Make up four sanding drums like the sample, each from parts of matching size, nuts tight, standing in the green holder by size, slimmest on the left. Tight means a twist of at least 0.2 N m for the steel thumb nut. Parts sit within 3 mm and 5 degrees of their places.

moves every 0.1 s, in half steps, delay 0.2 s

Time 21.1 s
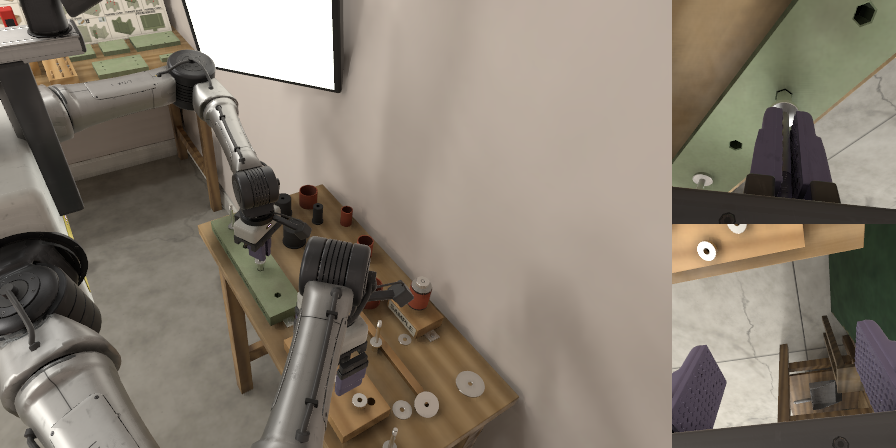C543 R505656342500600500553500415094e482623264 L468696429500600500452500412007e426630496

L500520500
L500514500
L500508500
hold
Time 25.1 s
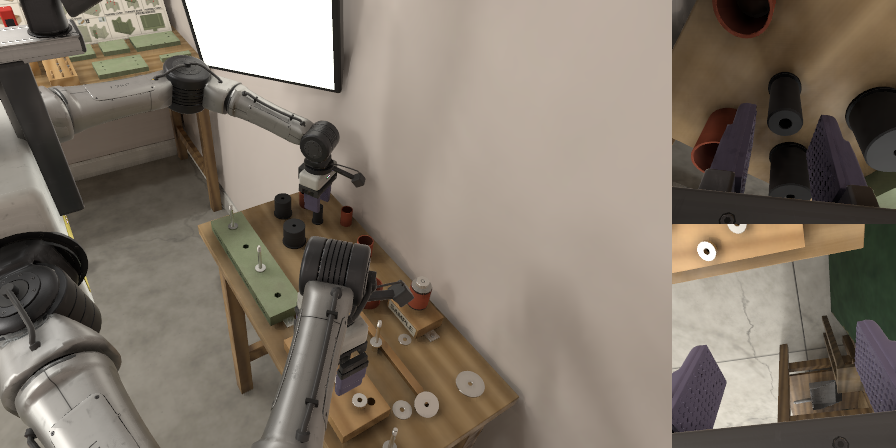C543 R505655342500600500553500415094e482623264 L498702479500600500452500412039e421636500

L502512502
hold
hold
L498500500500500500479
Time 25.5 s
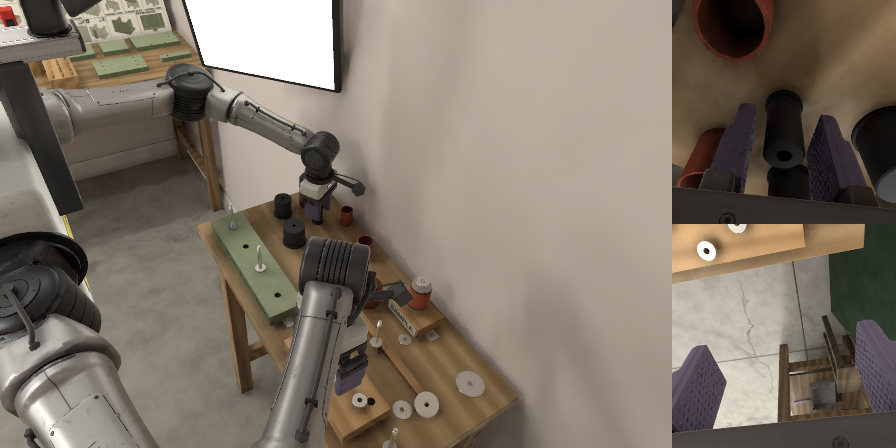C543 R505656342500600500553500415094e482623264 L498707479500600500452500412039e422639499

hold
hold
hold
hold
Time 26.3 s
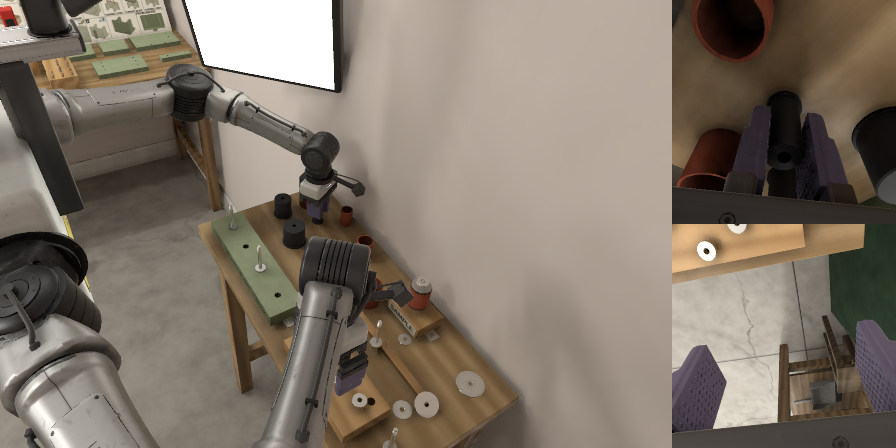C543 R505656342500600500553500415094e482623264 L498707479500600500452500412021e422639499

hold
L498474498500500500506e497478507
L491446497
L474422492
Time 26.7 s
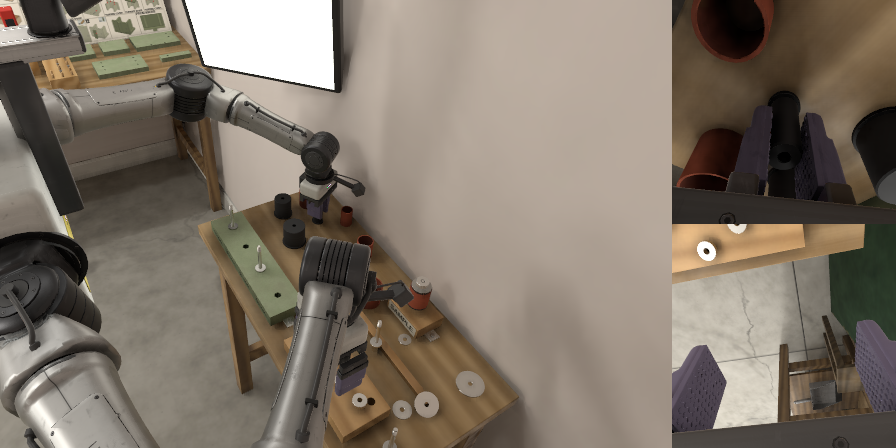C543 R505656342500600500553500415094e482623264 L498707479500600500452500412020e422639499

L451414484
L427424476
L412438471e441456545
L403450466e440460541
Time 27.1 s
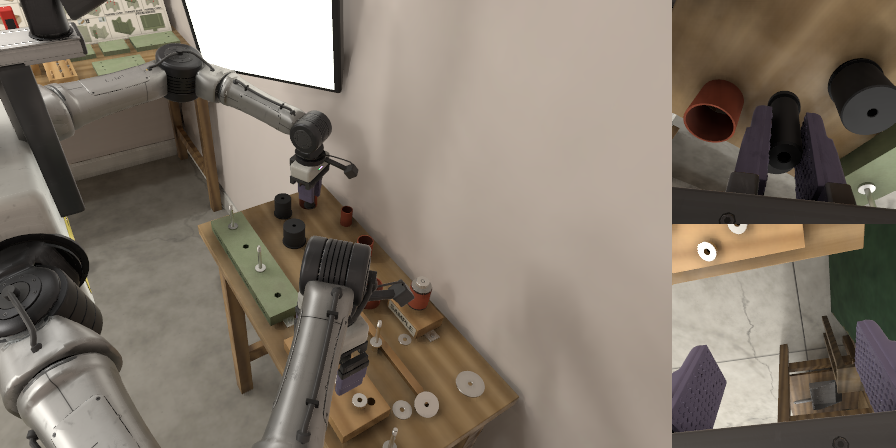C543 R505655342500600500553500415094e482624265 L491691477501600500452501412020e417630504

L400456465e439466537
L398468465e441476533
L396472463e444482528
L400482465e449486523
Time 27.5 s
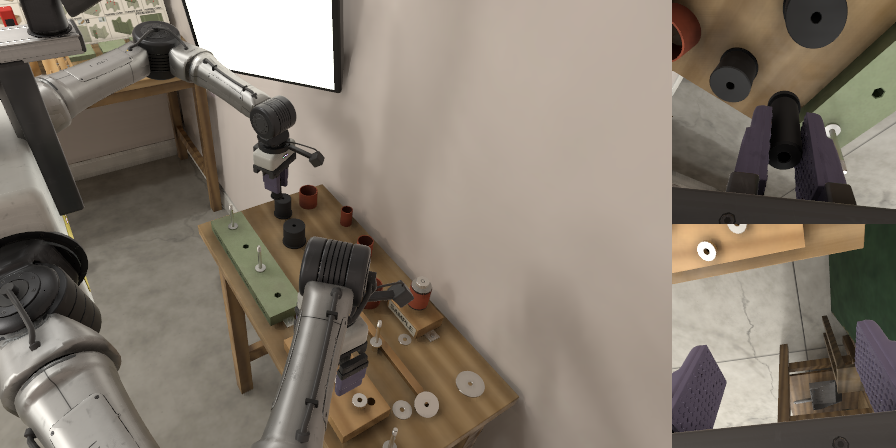C543 R505656342500600500553500415094e482623264 L471681470501600500452501412020e405622513

L409492469
L433510479
L461522487
L484518493
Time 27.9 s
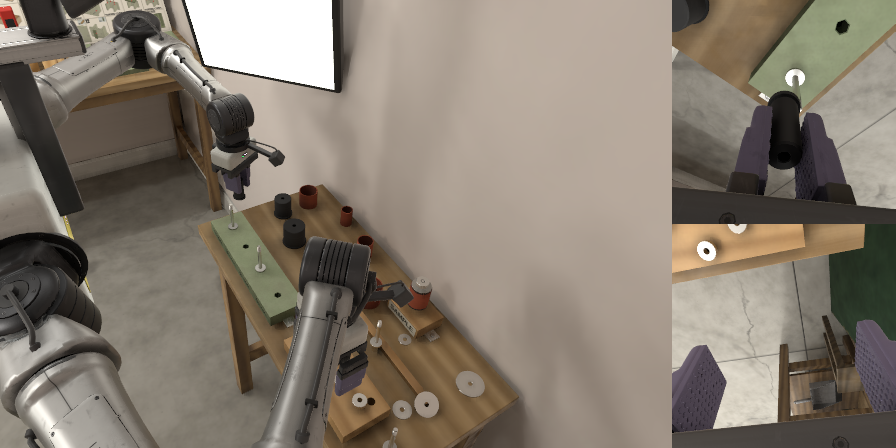C543 R505656342500600500553500415094e482623264 L449678463501600500452501412020e392619519

L495506497
hold
hold
L500504500
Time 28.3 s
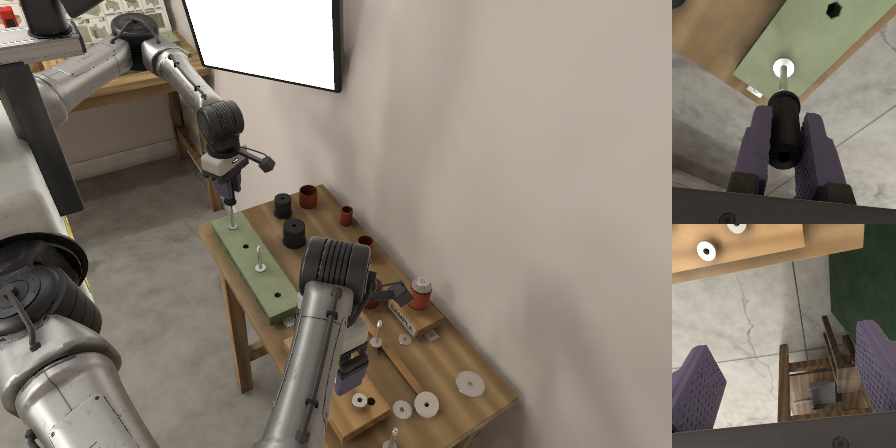C543 R505655342500600500553500415094e482623264 L447680462500600500452500412020e391621520

L500510500
L500512500
L500514500
L500524500
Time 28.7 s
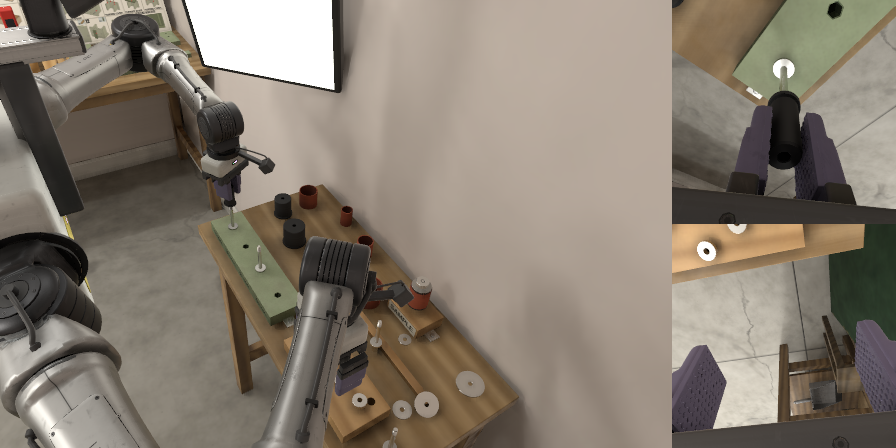C543 R505656342500600500553500415094e482623264 L447682462500600500452500412020e391621520

L500534500
L500544500
L500552500
L500550500
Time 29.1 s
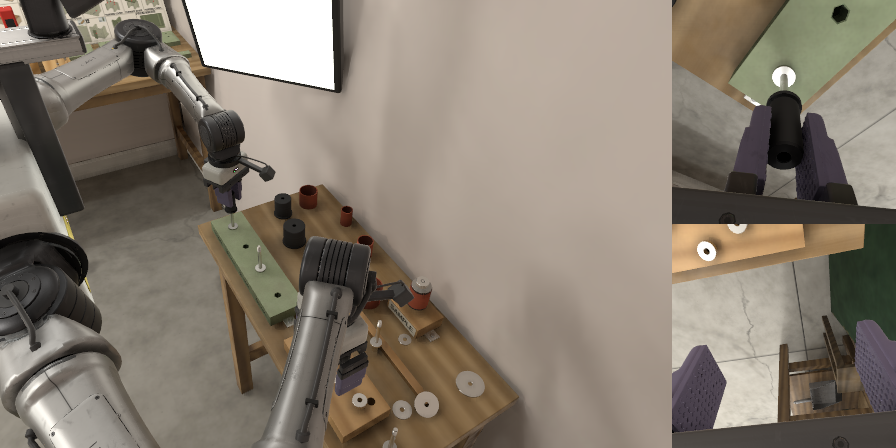C543 R505656342500600500553500415094e482623264 L447689462500600500452500412021e392626520

L500542500e504516499
L500528500
L500518500
L500510500
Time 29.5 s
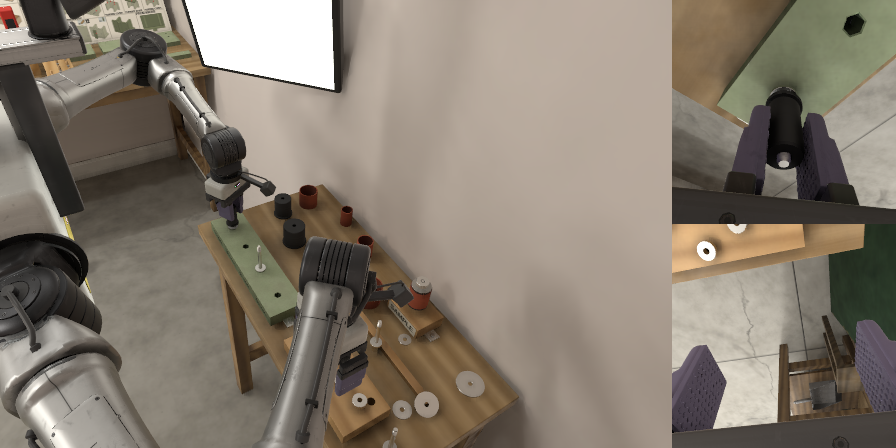C543 R505656342500600500553500415094e482623265 L447697462500600500452500412022e393630519

L500506500
hold
hold
L500502500500500500511
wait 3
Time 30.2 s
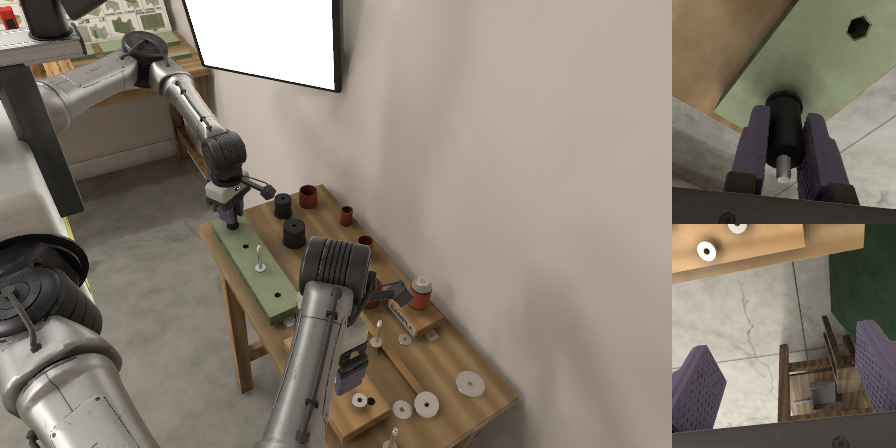C543 R505656342500600500553500415094e482624265 L447699462500600500452500412023e393631519

hold
hold
L500486502500498500500
L500460502500496500500
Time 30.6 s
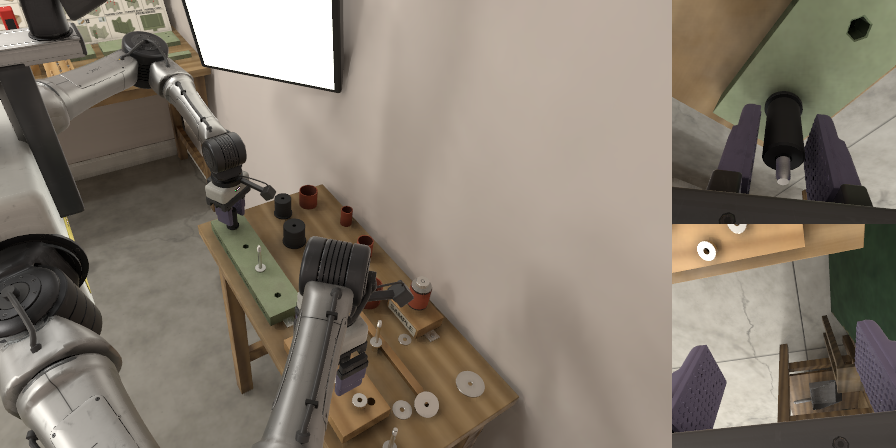C543 R505656342500600500553500415094e482624265 L447699462500600500452500412033e393631519

L507430505500490500523
L515410514500484500500
L532418531500478500500
L552452554500476500500e502474498
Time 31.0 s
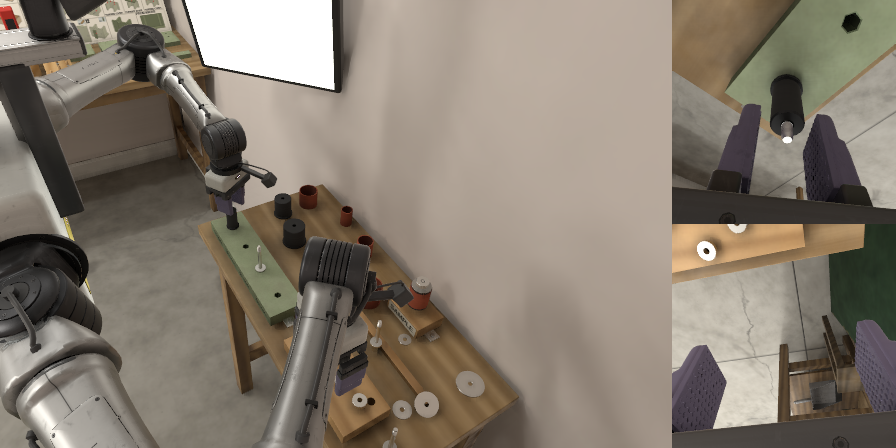C543 R505656342500600500553500415094e482624265 L448689463500600500457500410033e392627520

L567496569500476500500e510496496
L569532571500476500500e521516492
L564556564500478500500e523532492
L554566555500480500500e527534489
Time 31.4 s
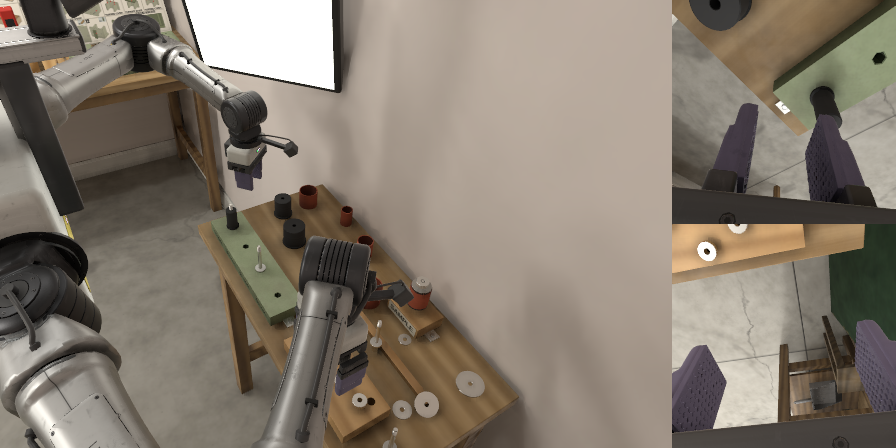C543 R505656342500600500553500415094e482623264 L459682475500600500473500404041e392621519

L540566542502482500500
L523554524502486500500
L510536510502492498500
L503520504
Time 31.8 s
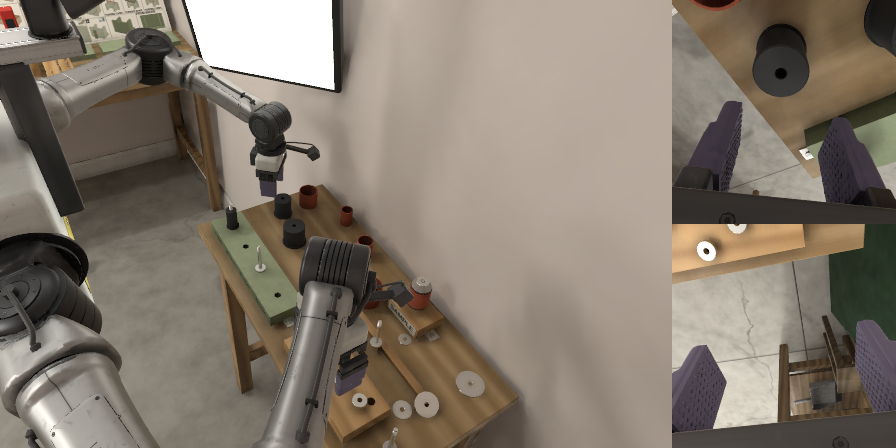C543 R505655342500600500553500415094e482623265 L470695485500600500488500401056e398629517

hold
L500500500500500500500
L500500500
L508506499
L524514498
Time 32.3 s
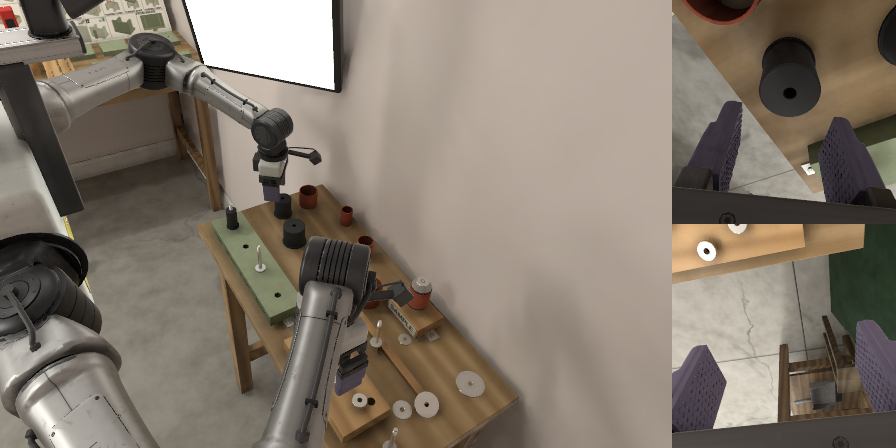C543 R505656342500600500553500415094e482623265 L470698486500600500489500401056e398630517

L528526497
L522538496
L510540498
L502534500
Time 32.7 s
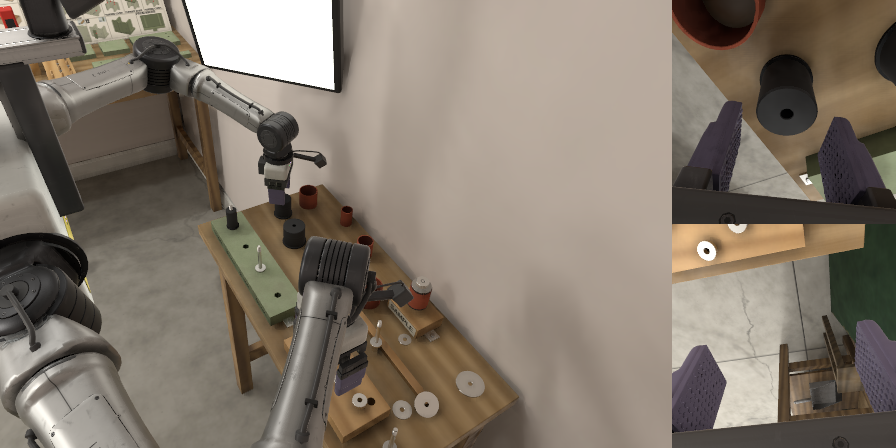C543 R505656342500600500553500415094e482623264 L474700485500600500489500401056e401632515

L500520502
L500508500
L500502500
hold
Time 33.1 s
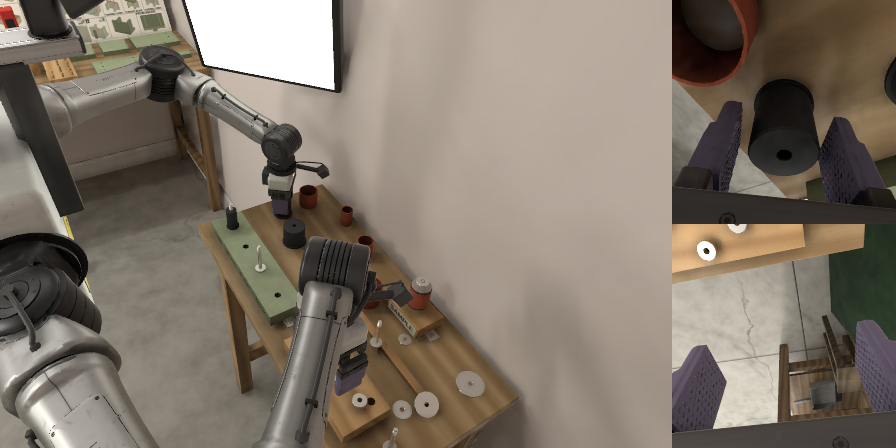C543 R505656342500600500553500415094e482623265 L476707485500600500489500401056e403636514

L500500500500500500479
hold
hold
hold
hold
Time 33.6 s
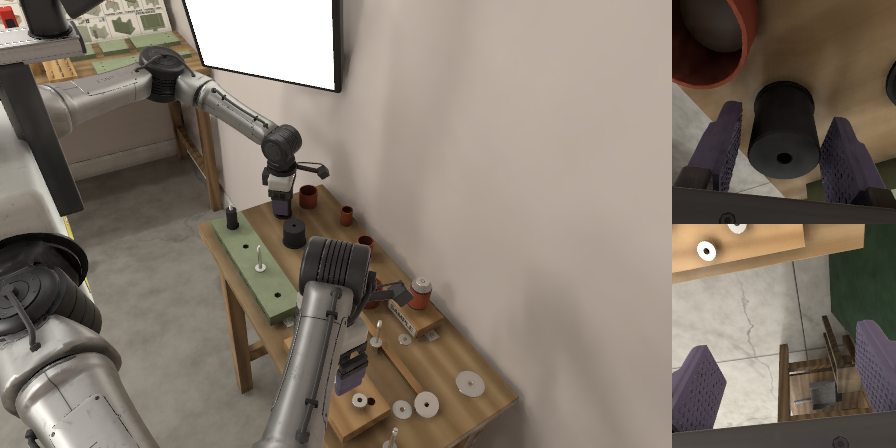C543 R505656342500600500553500415094e482623265 L476708485500600500489500401053e403637514

hold
hold
hold
L499474496500500500494
L498446486e497464505
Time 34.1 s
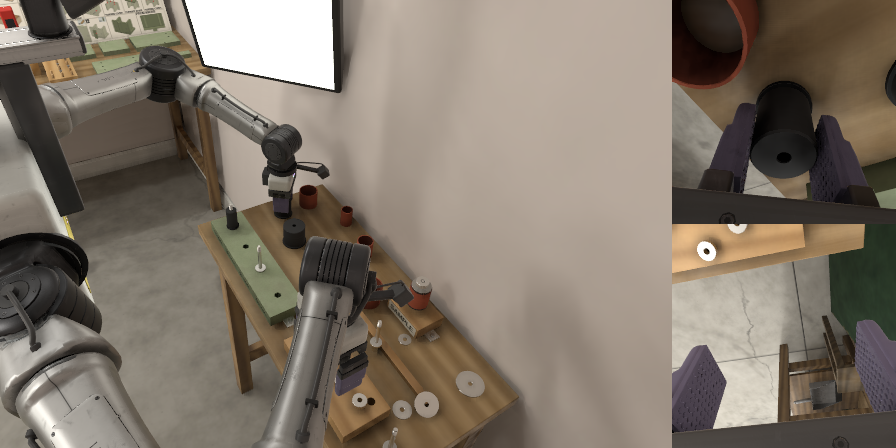C543 R505656342500600500553500415094e482623264 L476707485500600500489500401040e403637514

L495428462
L493424436
L491430412
L489440402
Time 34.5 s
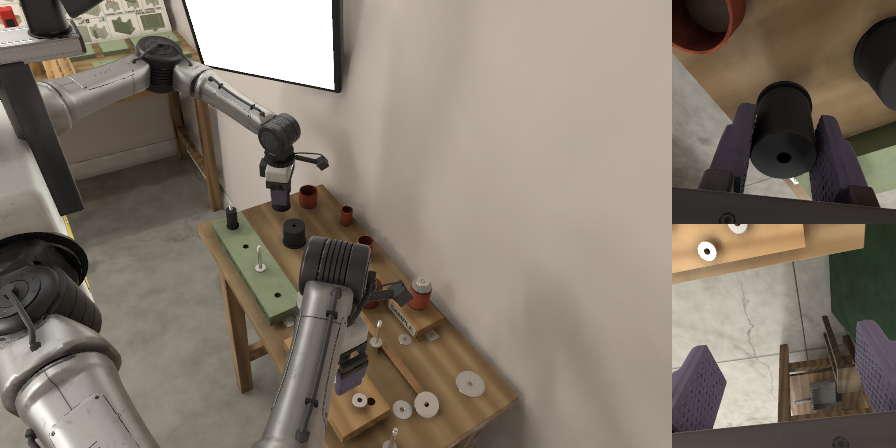C543 R505656342500600500553500415094e482623264 L475696480500600500489500401039e403631514

L488452397e535470478
L488456395e545470468
L488462395
L487466393
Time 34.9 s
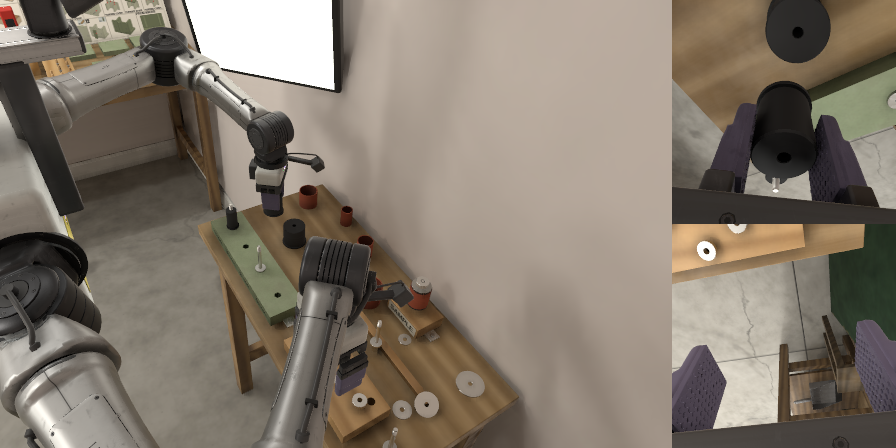C543 R505655342500600500553500415094e482623264 L472684459500600501489501401039e409624511

L488474397
L488486407
L490506433
L495518460
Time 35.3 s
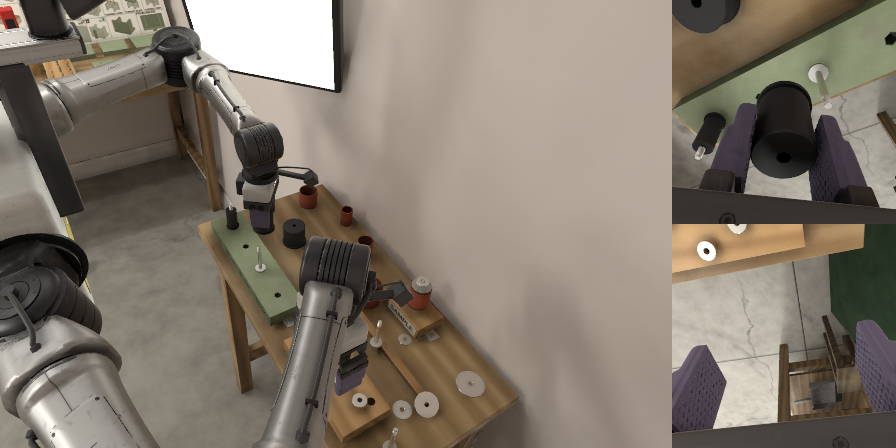C543 R505655342500600500553500415094e482624265 L469678437500600501489501401039e419620502

L499516482
hold
hold
L500500502
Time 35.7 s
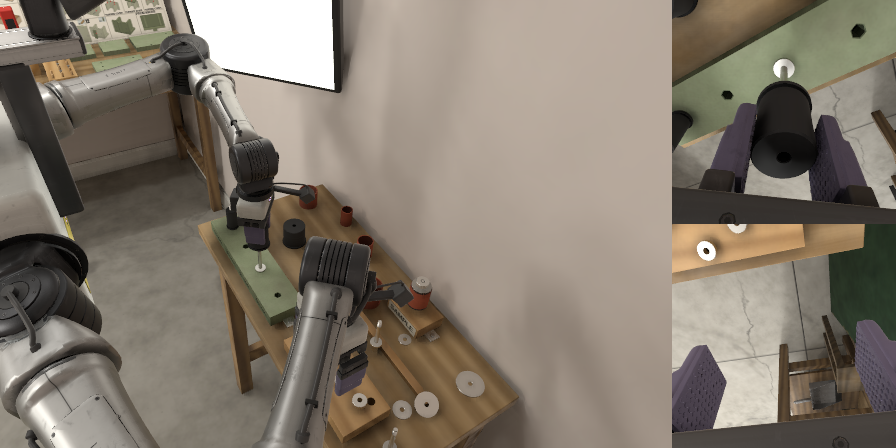C543 R505656342500600500553500415094e482624265 L468680429500600500489500401039e425621497

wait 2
L500504500
L500508500
L500512500
L500514500
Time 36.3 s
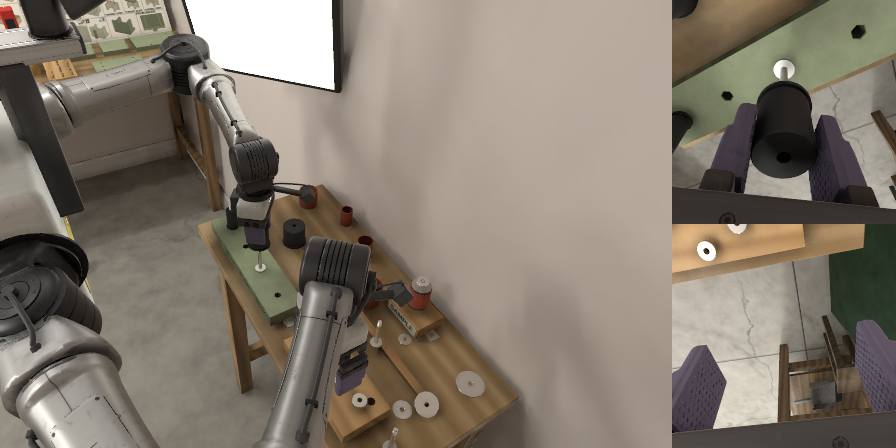C543 R505656342500600500553500415094e482624265 L468681429500600500489500401039e425622497

L500522500e502510500
Re500500500 L500532500e504512499
L500544500e504522497
L498554500e504530497
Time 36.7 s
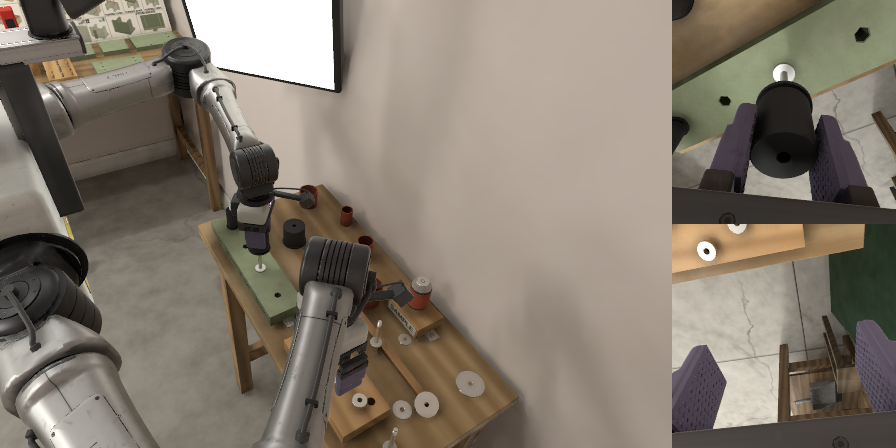C543 R505655342500600500553500415094e482623264 L468684429500600500489500401040e425624497

L498546500
L500540500
L502528500
L500520500500500500490
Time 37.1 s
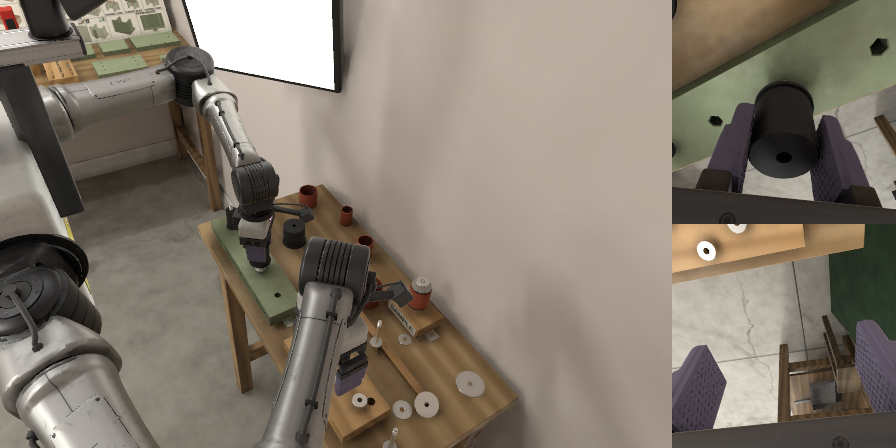C543 R505656342500600500553500415094e482624265 L468694429500600500489500401041e425629496

L500510500
L500504500
L500502500
hold
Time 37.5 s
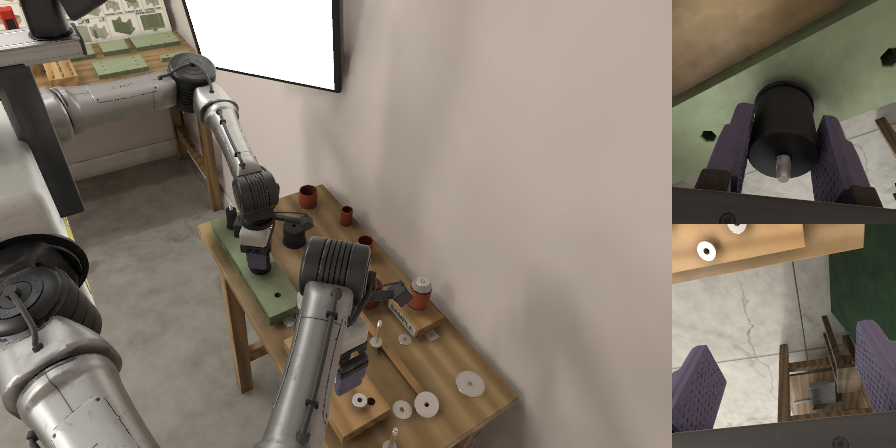C543 R505655342500600500553500415094e482624265 L468699429500600500489500401042e426632496

hold
hold
hold
L500502500500500500510
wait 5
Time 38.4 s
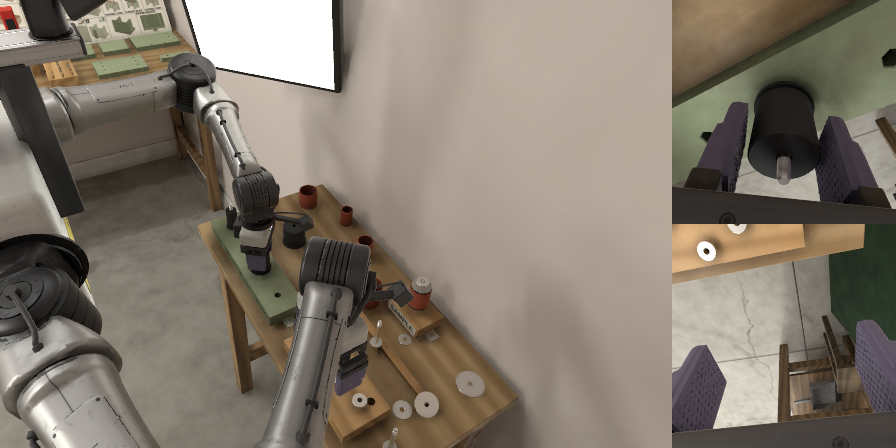C543 R505656342500600500553500415094e482624265 L468699429500600500489500401052e426632496

L500486500
L500462500
L503434508
L505414519
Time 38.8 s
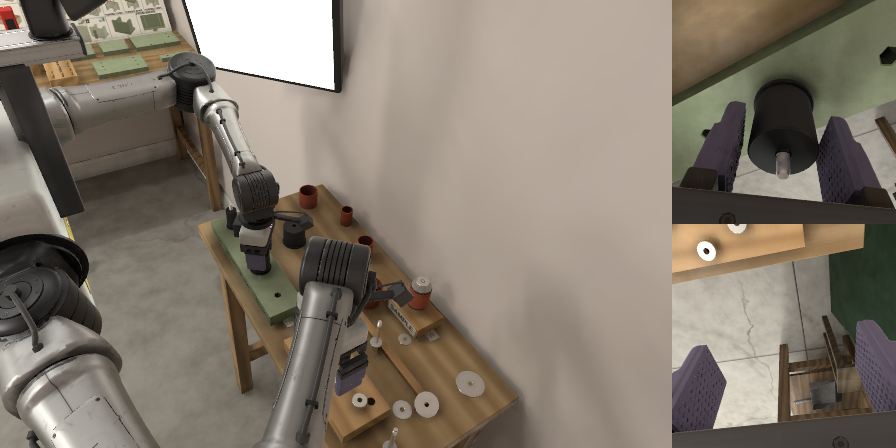C543 R505656342500600500553500415094e482624265 L468697429500600500489500401052e426632496

L512420545500500500509
L521450575e461466535
L527484597
L528508605
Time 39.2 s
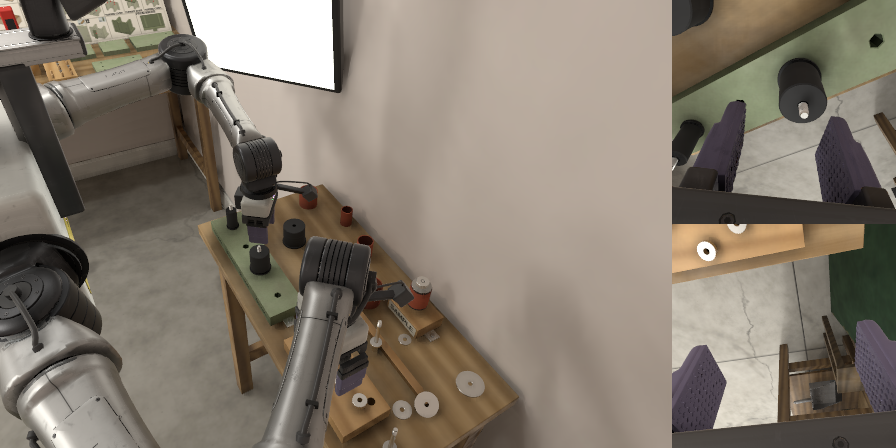C543 R505655342500600500553500415094e482624265 L470681436500600500489500401052e422623499

L528520605
L529524607
L528524605
L528524605500500500500e478512516
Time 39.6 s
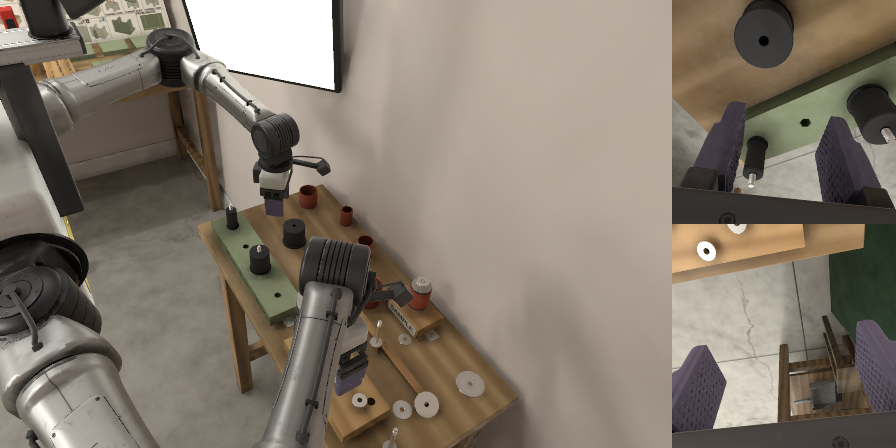C543 R505656342500600500553500415094e482624265 L476683458500600500489500401053e414623507

L530524604e484508511
L530526604
L527530599
L523536585
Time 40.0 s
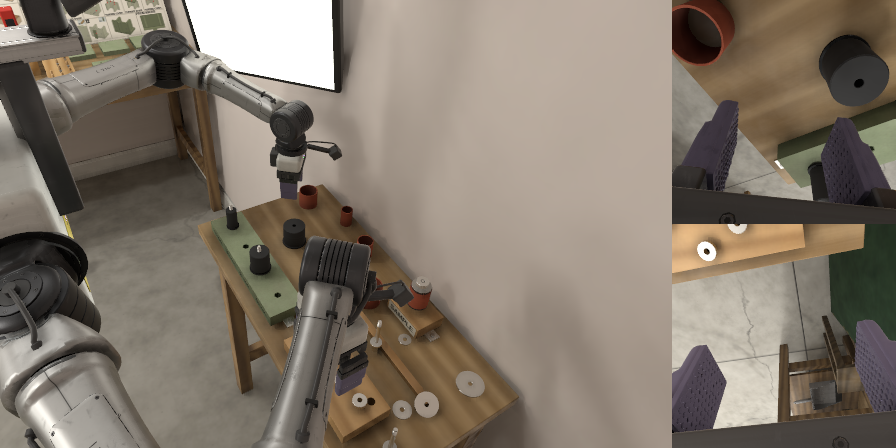C543 R505656342500600500553500415094e482623265 L483688480500600500489499401061e409626510

L519542562
L511542530
L506532509
L500516502
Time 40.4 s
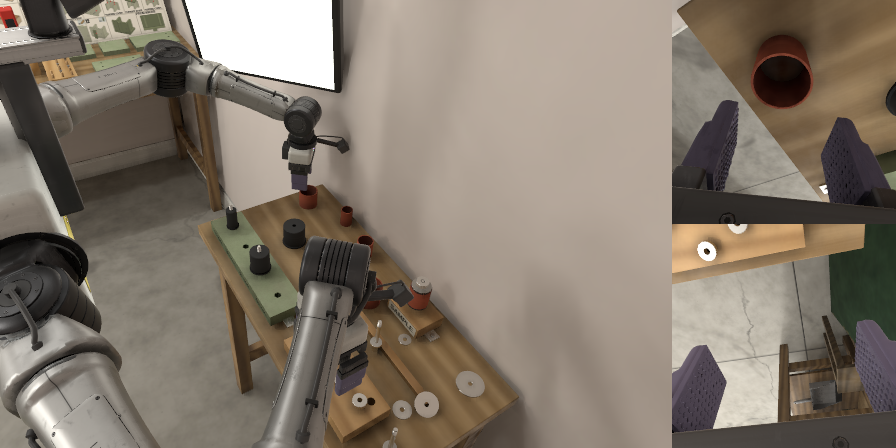C543 R505656342500600500553500415094e482624265 L487696496500600499489499401061e409631511

L500504500
hold
hold
hold
